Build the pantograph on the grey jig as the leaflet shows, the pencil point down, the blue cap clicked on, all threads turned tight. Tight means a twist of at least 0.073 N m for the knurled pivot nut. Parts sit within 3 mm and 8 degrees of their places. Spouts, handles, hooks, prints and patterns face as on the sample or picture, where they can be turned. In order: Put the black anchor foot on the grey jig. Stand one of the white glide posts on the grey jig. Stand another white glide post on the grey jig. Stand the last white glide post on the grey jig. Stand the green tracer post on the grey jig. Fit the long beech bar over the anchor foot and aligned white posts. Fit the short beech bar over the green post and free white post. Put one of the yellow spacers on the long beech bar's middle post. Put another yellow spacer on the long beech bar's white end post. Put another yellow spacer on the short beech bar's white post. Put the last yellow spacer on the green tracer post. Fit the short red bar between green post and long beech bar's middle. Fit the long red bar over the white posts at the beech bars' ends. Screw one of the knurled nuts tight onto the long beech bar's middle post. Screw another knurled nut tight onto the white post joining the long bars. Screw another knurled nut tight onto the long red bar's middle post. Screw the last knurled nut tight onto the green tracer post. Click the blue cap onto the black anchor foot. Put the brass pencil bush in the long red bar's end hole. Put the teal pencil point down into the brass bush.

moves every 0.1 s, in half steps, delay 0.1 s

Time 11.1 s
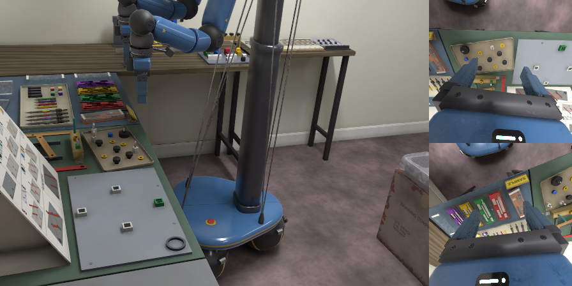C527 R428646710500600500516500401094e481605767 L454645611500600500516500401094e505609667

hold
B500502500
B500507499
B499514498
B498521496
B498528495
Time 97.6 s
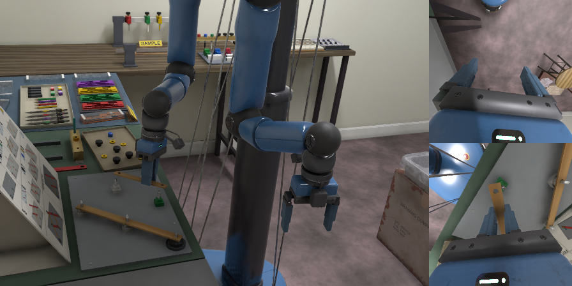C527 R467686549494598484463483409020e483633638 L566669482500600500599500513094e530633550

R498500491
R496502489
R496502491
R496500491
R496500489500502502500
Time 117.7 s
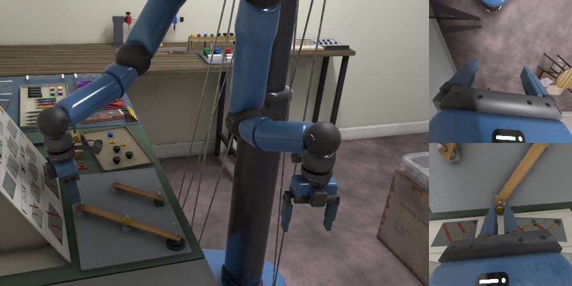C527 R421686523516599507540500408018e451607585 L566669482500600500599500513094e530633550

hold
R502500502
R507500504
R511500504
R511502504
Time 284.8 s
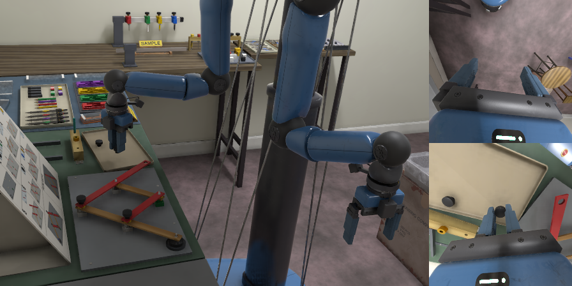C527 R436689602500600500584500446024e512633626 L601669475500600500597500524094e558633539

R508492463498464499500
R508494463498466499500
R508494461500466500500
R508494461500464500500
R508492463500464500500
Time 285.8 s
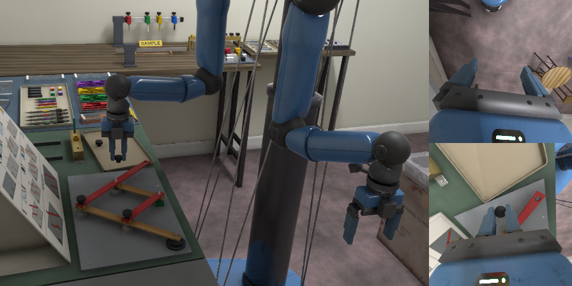C527 R440686580500600500599500513024e506633626 L601669475500600500597500524094e558633539

R508494463500464500500
R508494463500464500500
R510494461498464499500
R510492461498466499500
R508492463500466500500
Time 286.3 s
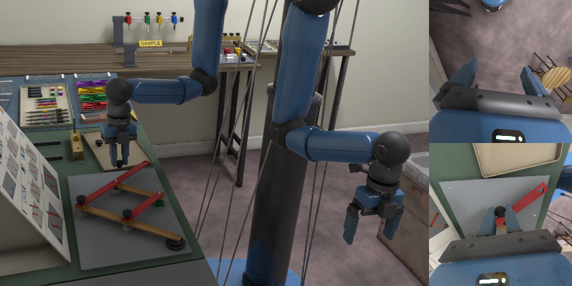C527 R443684569500600500588500547024e502633624 L601669475500600500597500524094e558633539

R508494463501464498500
R509494459500464500500
R511492453500464500500
R510494455500466500500
R507500464498468499500
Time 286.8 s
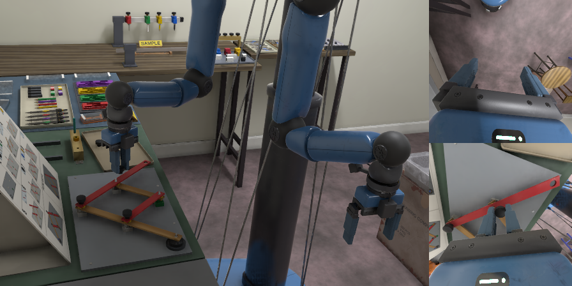C527 R445682557500600500567500574024e497633618 L601669475500600500597500524094e558633539

R504502476498472499500
R502504488500480500500
R502504494500488500500
R501504496
R501504498
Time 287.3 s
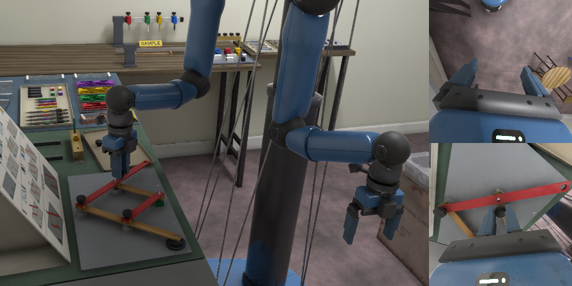C527 R446683553500600500551500586024e495633615 L601669475500600500597500524094e558633539

hold
hold
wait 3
R492500504
R485500508
R482500509
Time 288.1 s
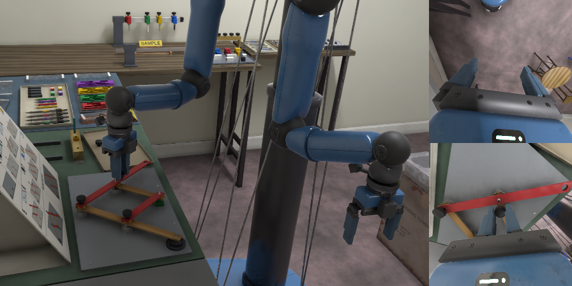C527 R446684553500600500551500586024e495633615 L601669475500600500597500524094e558633539

R484502510
R491504508
R497506503
R500508500
R500508500
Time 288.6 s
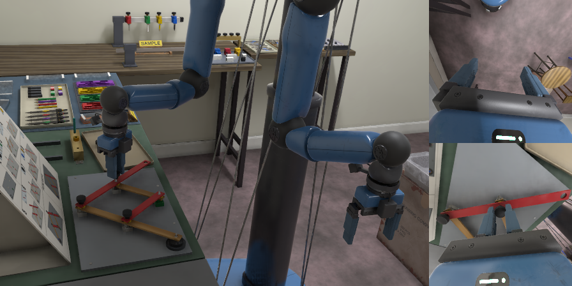C527 R443685555500600500551500586024e494633615 L601669475500600500597500524094e558633539

hold
R500502500
hold
hold
R500498500500542500500
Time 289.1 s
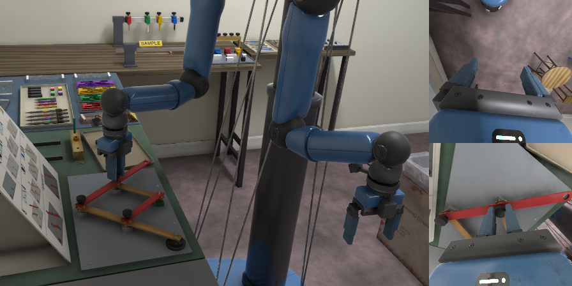C527 R443686555500600500551500586024e495633615 L601669475500600500597500524094e558633539

R500498500500586500500
R500500500500600500500
R500500500500600500500
R500498500500600500500
R500498500500600500500
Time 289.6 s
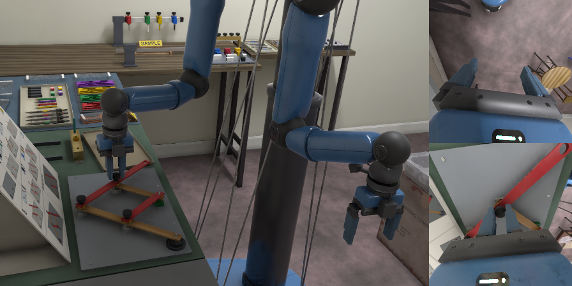C527 R443686555500600500595500531024e495633615 L601669475500600500597500524094e558633539

R500500500500600500500
R500500500500602500500
R500500500500602500500
R500500500500600500500
R500498500500600500500
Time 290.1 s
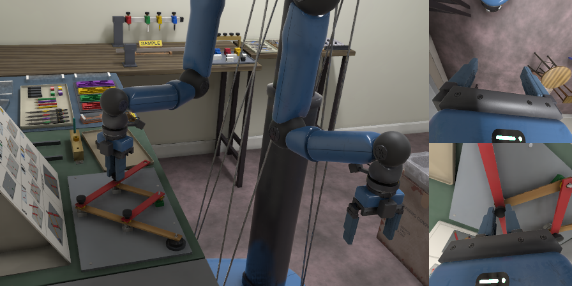C527 R443686555500600500579500439024e495633615 L601669475500600500597500524094e558633539

R500498500500602500500
R500500500500600500500
R502500501500600500500
R502500501500600500500
R500500500500600500500
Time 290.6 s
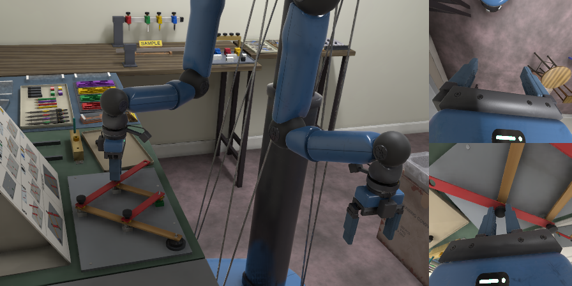C527 R443686555500600500494500400024e495633615 L601669475500600500597500524094e558633539

R500498500500602500500
R500498500500602500500
R500500500500600500500
R500500500500600500500
R500498500499602502500
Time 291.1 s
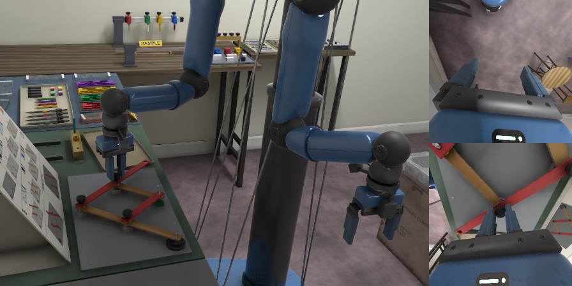C527 R443686555500600500414500448023e494633615 L601669475500600500597500524094e558633539

R500498500499602502500
R500500500500600500500
R500500500500594500500
R500500500500558500500
hold
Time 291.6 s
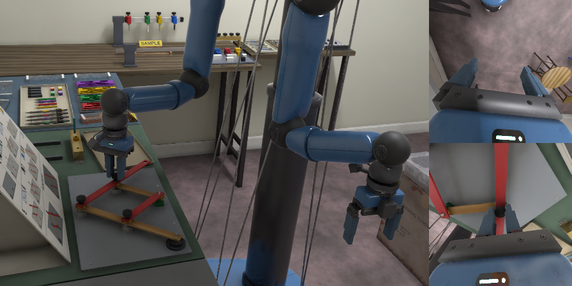C527 R443686555500600500408500540023e494633615 L601669475500600500597500524094e558633539

hold
R500498500499500502500
hold
R500498500500500500500
R500500500500500500510
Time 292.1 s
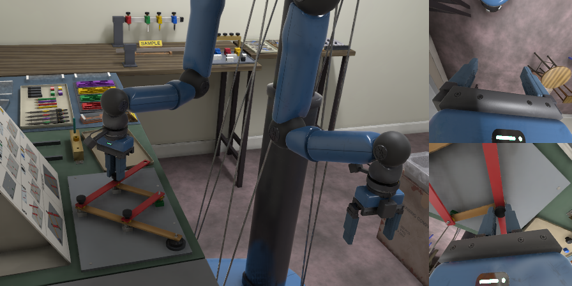C527 R443686555500600500412500547023e495633615 L601669475500600500597500524094e558633539

R500500500500500500507
hold
hold
R500500500500492500500
R500500500500454500500
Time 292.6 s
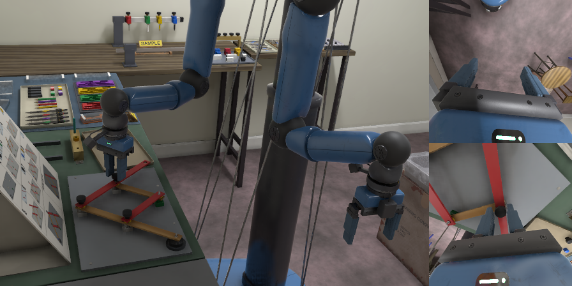C527 R443686555500600500412500547030e495633615 L601669475500600500597500524094e558633539

R500500500500414500500
R500498500500396500500
R502498501500392500500
R502500501501390498500
R500500500501390498500
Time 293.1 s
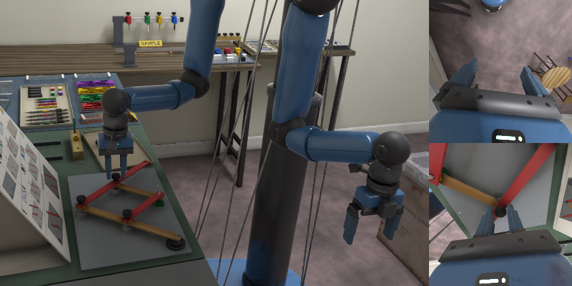C527 R443686555500600500407500463030e495633615 L601669475500600500597500524094e558633539

R498500499500392500500
R500500500500392500500
R502500501500392500500
R500500500500392500500
R500498500500392500500
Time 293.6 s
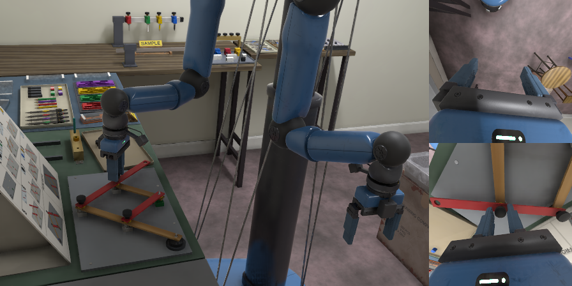C527 R443686555500600500485500401030e495633615 L601669475500600500597500524094e558633539

R500498500500392500500
R500500500500392500500
R500500500500392500500
R500500500500392500500
R500500500500392500500
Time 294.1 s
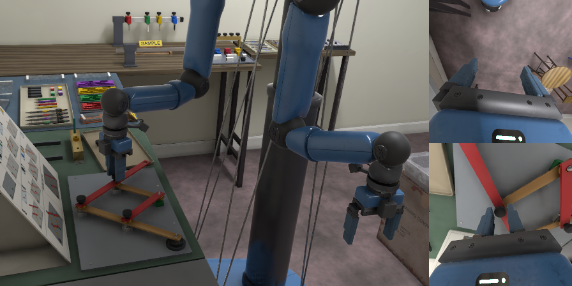C527 R443686554500600500578500438030e495633615 L601669475500600500597500524094e558633539

R500500500502392501500
R500500500502392501500
R500498500500392500500
R500498500500390500500
R499500502500392500500
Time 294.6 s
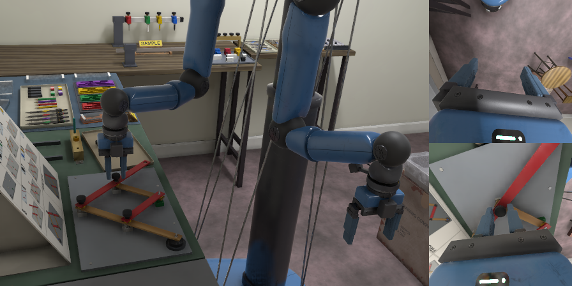C527 R443686554500600500593500537030e495633615 L601669475500600500597500524094e558633539

R500500500500392500500
R502500501500392500500
R502500501500392500500
R500500500500392500500
R500500500500392500500
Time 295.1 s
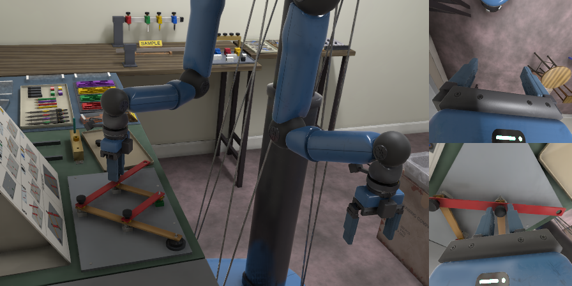C527 R443686555500600500515500599030e495633615 L601669475500600500597500524094e558633539

R500498500500392500500
R500498500500398500500
R500500500500436500500
R500500500
hold
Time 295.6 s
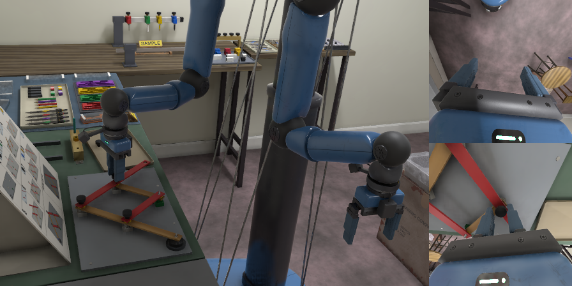C527 R443686555500600500439500579030e495633615 L601669475500600500597500524094e558633539

hold
R500500500500546500483
R500500500500594500500
R500500500500608500500
R500500500500608500500
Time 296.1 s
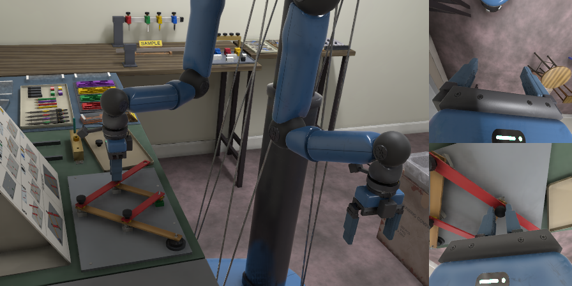C527 R443686554500600500481500598024e495633615 L601669475500600500597500524094e558633539

R500500500500608500500
R500500500500608500500
R500500500500608500500
R502500501500608500500
R502500501500610500500
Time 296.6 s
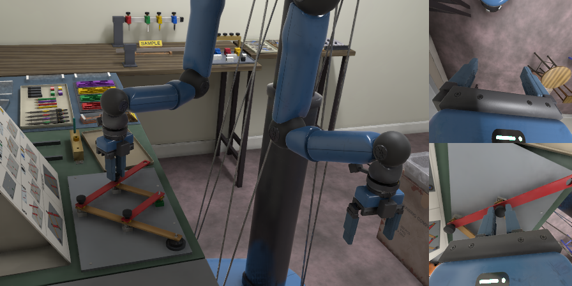C527 R443686554500600500575500566023e495633615 L601669475500600500597500524094e558633539

R502500501501610498500
R502500501501608498500
R502500501500608500500
R502500501500608500500
R500500500499608497500
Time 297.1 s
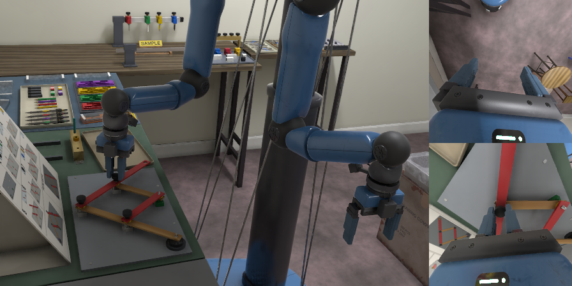C527 R443686554499600500595501468023e495633615 L601669475500600500597500524094e558633539

R500500500499608497500
R502500501500608500500
R503500499500610500500
R501500498498610499500
R500500500498608499500
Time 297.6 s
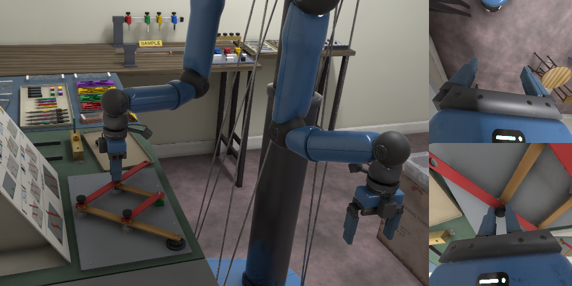C527 R443686555499600501519501402023e495633615 L601669475500600500597500524094e558633539

R501500498498608499500
R501500498498608499500
R501500498498608499500
R501500498500610500500
R501500498499608502500
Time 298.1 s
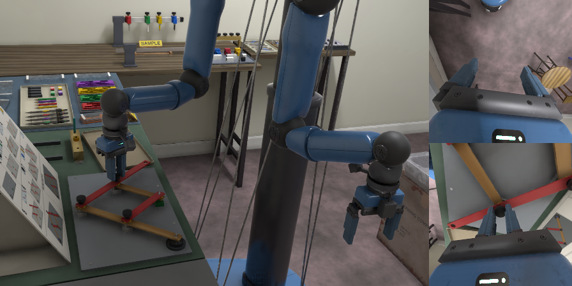C527 R443686555500600500425501434023e494633615 L601669475500600500597500524094e558633539

R500500500499608502500
R500500500497608501500
R500500500498608499500
R500500500500602500500
R498500499500562500500
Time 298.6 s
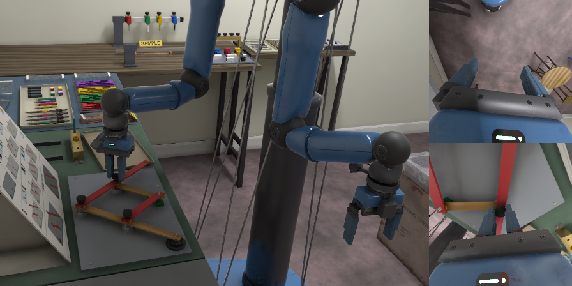C527 R443686555500600500405500531023e495633615 L601669475500600500597500524094e558633539

R500500500500520500500
hold
R500500500
R500500500500500500510
R500500500500500500507
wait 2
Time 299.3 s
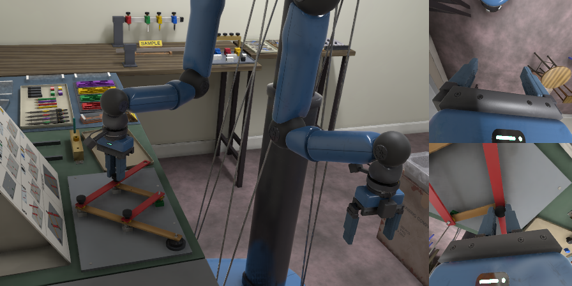C527 R443686555500600500412500548023e495633615 L601669475500600500597500524094e558633539

hold
hold
R500498500500492500500
R500498500500454500500
R500500500500414500500
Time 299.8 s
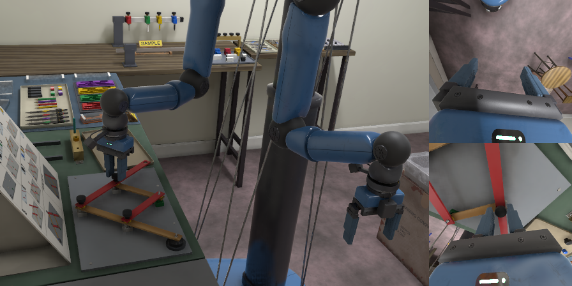C527 R443686555500600500409500541030e495633615 L601669475500600500597500524094e558633539

R500500500500396500500
R500500500500392500500
R500500500500390500500
R500500500500392500500
R500498500500392500500
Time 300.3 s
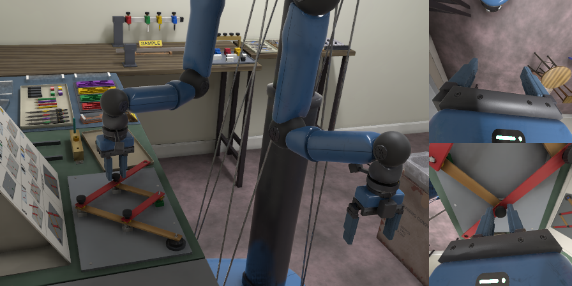C527 R443686555500600500417500445030e495633615 L601669475500600500597500524094e558633539

R500498500500392500500
R500500500500392500500
R500500500500390500500
R500500500500390500500
R500500500500392500500
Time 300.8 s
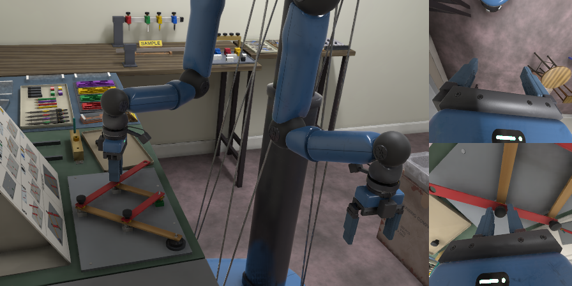C527 R443686554500600500506500400030e495633615 L601669475500600500597500524094e558633539

R500500500500392500500
R500500500502392501500
R500498500502392501500
R500498500501392498500
R500500500501392498500
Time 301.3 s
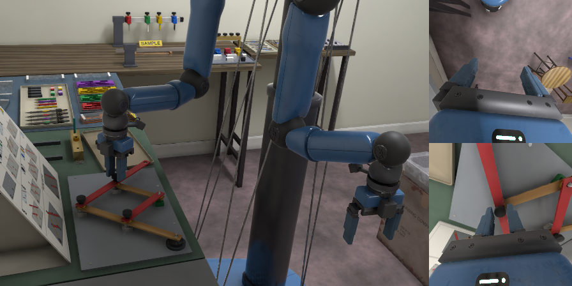C527 R443686554500600500589500455030e495633615 L601669475500600500597500524094e558633539

R500500500500392500500
R502500501500392500500
R502500501500392500500
R500500500500390500500
R500498500500392500500
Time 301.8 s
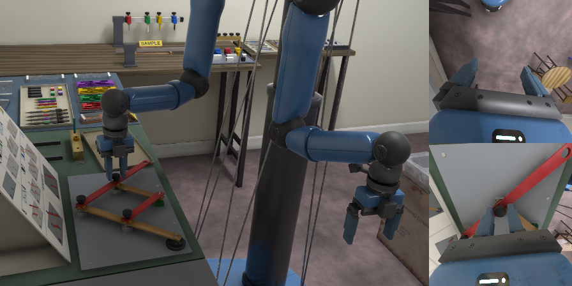C527 R443686554500600500584500555030e494633615 L601669475500600500597500524094e558633539

R500498500500392500500
R500500500500392500500
R499500502500392500500
R499500502500392500500
R500500500500390500500
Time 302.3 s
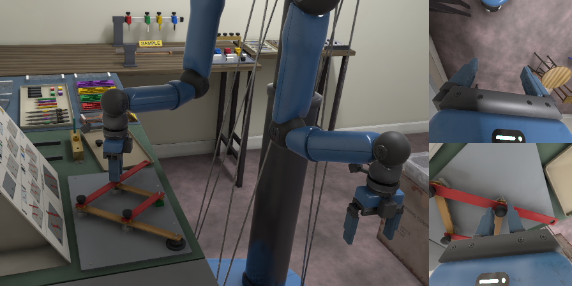C527 R443686555500600500494500600030e495633615 L601669475500600500597500524094e558633539

R500500500500398500500
R500500500500438500500
hold
hold
R500498500500500500500
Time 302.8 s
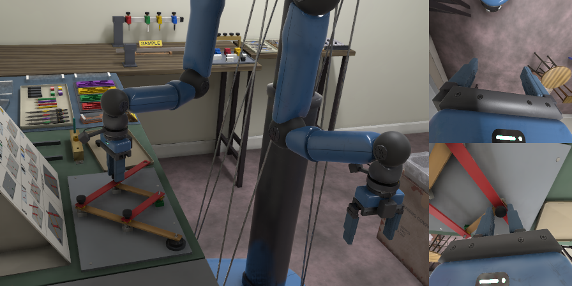C527 R443686555500600500440500580030e495633615 L601669475500600500597500524094e558633539

hold
R500500500500508500483
R500500500500546500500
R500500500500588500500
R500500500500606500500
R500500500500608500500
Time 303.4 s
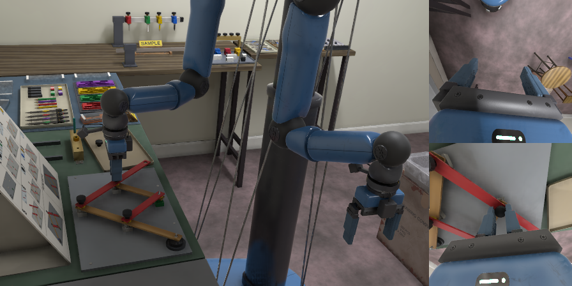C527 R443686555500600500481500598024e495633615 L601669475500600500597500524094e558633539

R500500500500608500500
R500500500500608500500
R500500500500608500500
R502500501500608500500
R502500501500608500500
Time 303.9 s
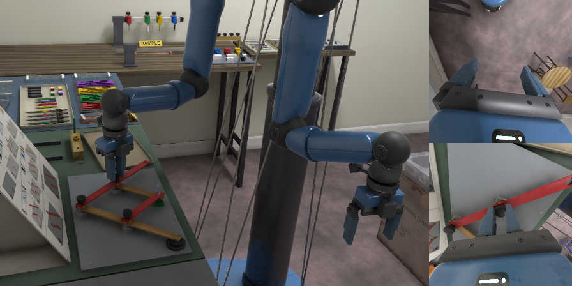C527 R443686554500600500575500566023e494633615 L601669475500600500597500524094e558633539

R502500501500608500500
R500500500500608500500
R500500500500608500500
R502500501500608500500
R502500501498610499500
